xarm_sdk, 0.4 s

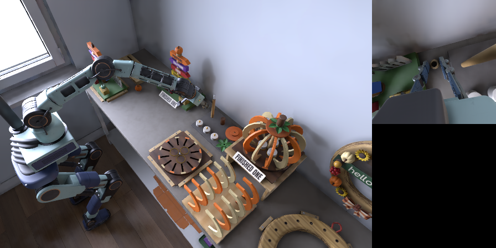R 772 -287 33, 57 1 -82, 1 -100 -1, 35. Base. Camera 95 -972 1053, 39 49 -78, 77 -63 -1
arm.set_servo_cartesian([772.0, -287.0, 32.7, -179.4, -34.6, 0.1])
arm.set_gripper_position(213)
base.move(0.0, 0.0, 0.0)

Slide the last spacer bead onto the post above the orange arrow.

arm.set_servo_cartesian([772.5, -286.0, 27.8, -179.4, -34.6, 0.2])
arm.set_gripper_position(102)
base.move(0.0, 0.1, 0.0)
